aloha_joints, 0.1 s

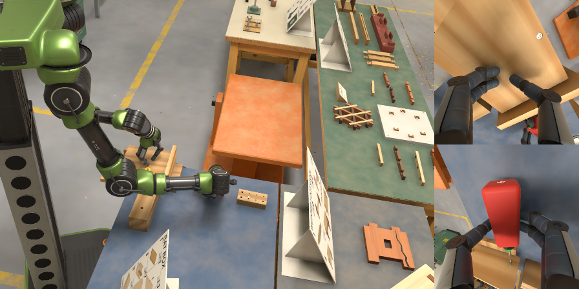R joints 7 14 74 61 -82 101, 566 -133 831, -1 38 -92, -36 -86 -35, 35, tips 0 -28 145, 12 25 145, -12 25 145. L joints -45 -13 118 -36 -87 -118, 354 37 874, 0 -1 -100, 93 36 -1, 15, tips 0 13 141, 12 -19 143, -12 -19 143. Torso joints 677. Base. Camera 104 -1306 2108, 29 72 -64, 95 -30 9
[-0.780, -0.222, 2.055, -0.620, -1.516, -2.057, 0.12, 0.000, 0.013, 0.141, 0.012, -0.019, 0.143, -0.012, -0.019, 0.143, 0.124, 0.241, 1.286, 1.069, -1.430, 1.766, 0.28, 0.000, -0.028, 0.145, 0.012, 0.025, 0.145, -0.012, 0.025, 0.145, 0.677, 0.000, 0.000, 0.000]

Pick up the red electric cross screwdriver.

[-0.781, -0.229, 2.008, -0.632, -1.474, -2.024, 0.26, 0.000, 0.025, 0.145, 0.012, -0.024, 0.146, -0.012, -0.023, 0.147, 0.120, 0.237, 1.291, 1.066, -1.435, 1.778, 0.16, 0.000, 0.004, 0.132, 0.012, -0.001, 0.135, -0.012, -0.004, 0.133, 0.676, 0.000, 0.000, 0.000]
